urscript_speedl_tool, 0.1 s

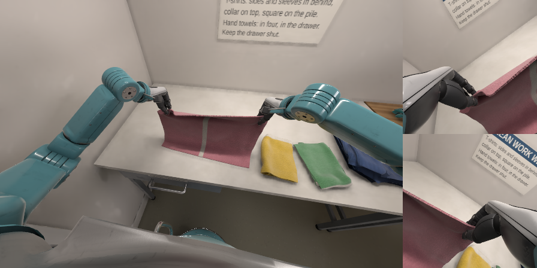R 227 365 376, -15 98 13, 18 -10 98, 0, tips 13 38 125, 22 49 125, 3 49 126. L -143 368 442, 19 98 7, -18 10 -98, 2, tips 13 -38 125, 22 -53 126, 1 -55 126. Base. Head 10 50. Camera 1399, 0 77 64, 100 0 0

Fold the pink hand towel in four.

speedl(in_tool([0.000, 0.000, 0.000, 0.00, 0.00, 0.00]), a=5) # right
rq_move(254) # right
set_thumb([0.000, 0.000, 0.000]) # right
set_index([0.000, 0.000, 0.000]) # right
set_middle([0.000, 0.000, 0.000]) # right
speedl(in_tool([0.000, 0.000, 0.000, 0.00, 0.00, 0.00]), a=5) # left
rq_move(255) # left
set_thumb([0.000, 0.000, 0.000]) # left
set_index([0.000, 0.000, 0.000]) # left
set_middle([0.000, 0.000, 0.000]) # left
set_base([0.000, 0.000, 0.00])
set_head([0.00, 0.00])
